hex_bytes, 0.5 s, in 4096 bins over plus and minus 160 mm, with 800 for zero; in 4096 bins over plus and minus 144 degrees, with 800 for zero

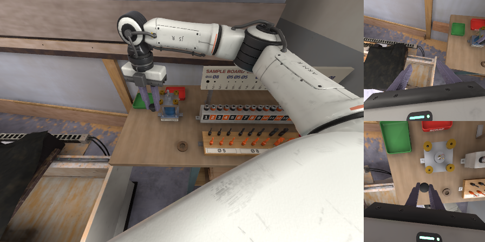R -118 341 363, -1 100 0, 97 0 -25, 29. L -447 164 125, -14 87 48, 96 -1 29, 85. Base. Head -26 50. Camera 489, 0 77 64, 100 0 0

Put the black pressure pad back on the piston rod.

C1E95A57C800800800D8D80080080080080080056F800800800800800
